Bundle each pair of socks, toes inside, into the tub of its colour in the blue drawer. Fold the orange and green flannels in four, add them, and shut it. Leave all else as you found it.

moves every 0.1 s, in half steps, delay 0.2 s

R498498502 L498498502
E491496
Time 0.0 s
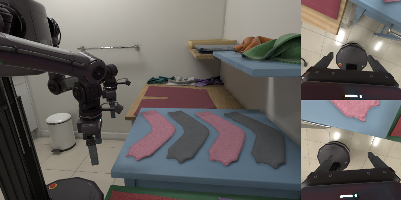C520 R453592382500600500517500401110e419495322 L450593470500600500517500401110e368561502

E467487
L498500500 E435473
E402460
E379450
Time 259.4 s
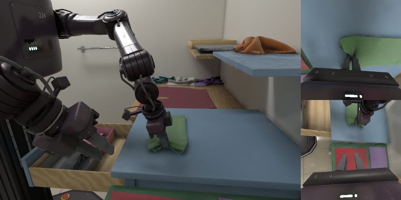C520 R475560336551578536586450488024e373488282 L512589386528595514513481597007e470489437

L499472510490500499500
L500468514488500500500
L498468516486500502500
L501468520486500502500
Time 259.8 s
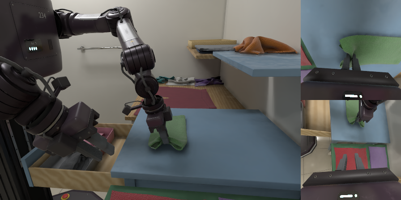C520 R475560335551578536586450488024e372488282 L512585387528596509513487598007e472486442

L501470524486500502500
L502474526484500502500
L502476526484500502500
L502478528484500502500
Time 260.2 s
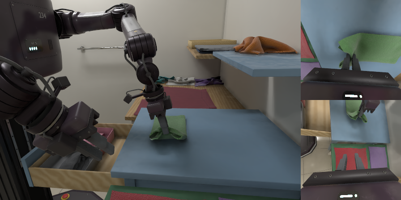C520 R475560336551578536586450488024e372488282 L513578391527596499513497599007e475481455

L502480530484500504500
L502482532484500504500
L502484532484500502500
L502486532484500502500
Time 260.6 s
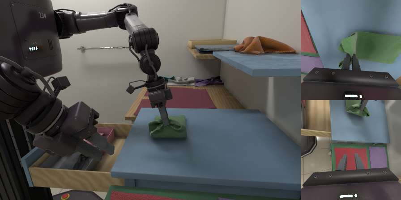C520 R475560336551578536586450488024e372488282 L514574397525596488513509599006e476479469

L503486534482500502500
L503488534482500502500
L502490532484500502500
L502494526488500502500
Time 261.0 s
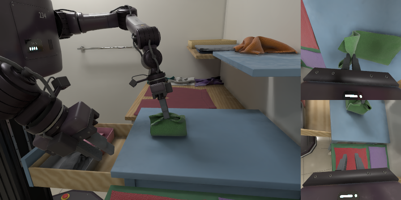C520 R475560336551578536586450488024e372488282 L515571404523594476513521597006e474479484

L500496518490500501500
L499498510
hold
hold
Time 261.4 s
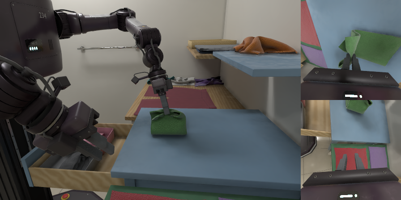C520 R475560336551578536586450488024e372488282 L515570409522592469513529595006e472480494

hold
L498498502498500500500
hold
hold
L499498504498500500500
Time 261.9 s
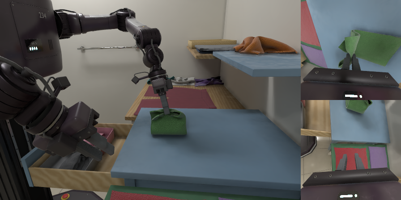C520 R475560335551578536586450488024e372488282 L515570409522592468513529595006e471480495

L499498508494500501500
L500498516488500502500
L502498526482500502500
L502498532478500503500
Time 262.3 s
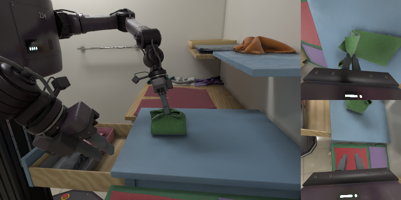C520 R475560335551578536586450488024e372488282 L515570410521591466513532594006e471480497

L503500534478500501500
L502502532476500501500
L502502532476500503500
L502504532476500503500e475512538
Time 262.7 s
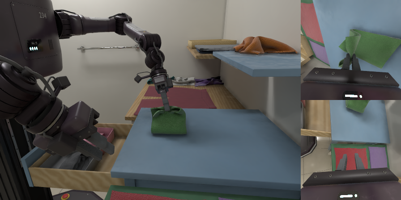C520 R475560336551578536586450488024e372488282 L516570417520586452512546588006e465484508

L502508530476500503500e474516532
L502510530476500503500e477520527
L502512530476500503500e479522523
L502514530476500503500
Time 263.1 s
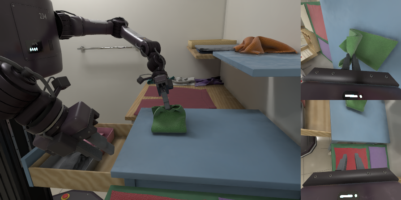C520 R475560336551578536586450488024e372489282 L517572423518576438511561578006e458487517

L502518526478500503500
L501520524480500503500
L501522524480500503500
L501522520482500502500
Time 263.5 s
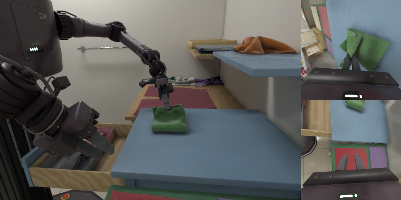C520 R475560336551578536586450488024e372489282 L518575429516566426509573567006e453492522

L500524516486500502504
L500520512490500501500
L499514508494500499500
L499506504496500499500
